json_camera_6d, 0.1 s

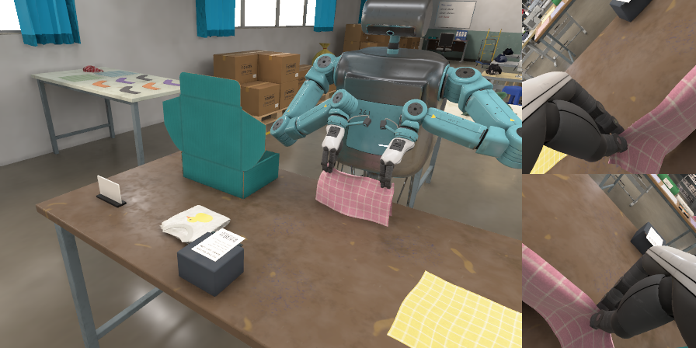R 224 -16 1140, -4 91 42, -51 34 -79, 0, tips 15 35 125, 17 48 125, 4 47 126. L 372 28 1052, -3 91 41, 60 -32 74, 0, tips 16 -38 125, 21 -50 126, 4 -46 125. Base. Camera 1395, 3 -91 -42
{"right": {"position": [0.224, -0.016, 1.140], "rotation": [0.860, 0.241, -0.451, -0.509, 0.343, -0.789], "gripper": 0.000, "thumb": [0.015, 0.035, 0.125], "index": [0.017, 0.048, 0.125], "middle": [0.004, 0.047, 0.126]}, "left": {"position": [0.372, 0.028, 1.052], "rotation": [-0.803, -0.270, 0.532, 0.595, -0.316, 0.739], "gripper": 0.000, "thumb": [0.016, -0.038, 0.125], "index": [0.021, -0.050, 0.126], "middle": [0.004, -0.046, 0.125]}, "base": [0.000, 0.000, 0.000]}

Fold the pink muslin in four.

{"right": {"position": [0.221, 0.003, 1.146], "rotation": [0.860, 0.241, -0.451, -0.510, 0.343, -0.789], "gripper": 0.000, "thumb": [0.017, 0.055, 0.119], "index": [0.019, 0.037, 0.120], "middle": [0.005, 0.041, 0.122]}, "left": {"position": [0.369, 0.049, 1.058], "rotation": [-0.804, -0.269, 0.530, 0.594, -0.318, 0.739], "gripper": 0.000, "thumb": [0.016, -0.056, 0.118], "index": [0.020, -0.038, 0.121], "middle": [0.005, -0.041, 0.123]}, "base": [0.000, 0.000, 0.000]}
